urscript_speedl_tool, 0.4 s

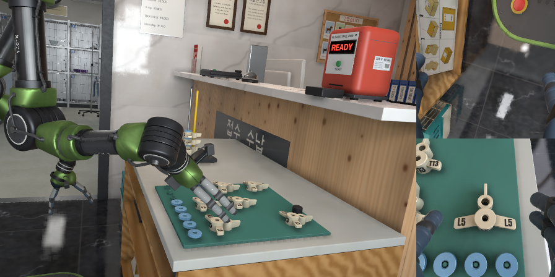R 47 306 722, 67 71 23, 39 -8 -92, 99, tips 0 -59 146, 12 57 147, -12 58 147. L -482 570 1210, 22 97 11, -87 24 -42, 126, tips 0 75 145, 12 -74 147, -12 -74 147. Base. Camera 1118, 2 21 98, 100 -9 0

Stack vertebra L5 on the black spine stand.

speedl(in_tool([-0.057, -0.007, 0.056, 0.00, 0.00, 0.00]), a=5) # right
rq_move(53) # right
set_thumb([0.000, 0.000, 0.000]) # right
set_index([0.000, 0.000, 0.000]) # right
set_middle([0.000, 0.000, 0.000]) # right
speedl(in_tool([0.000, 0.000, 0.000, 0.00, 0.00, 0.00]), a=5) # left
rq_move(0) # left
set_thumb([0.000, 0.000, 0.000]) # left
set_index([0.000, 0.000, 0.000]) # left
set_middle([0.000, 0.000, 0.000]) # left
set_base([0.000, 0.000, 0.000])
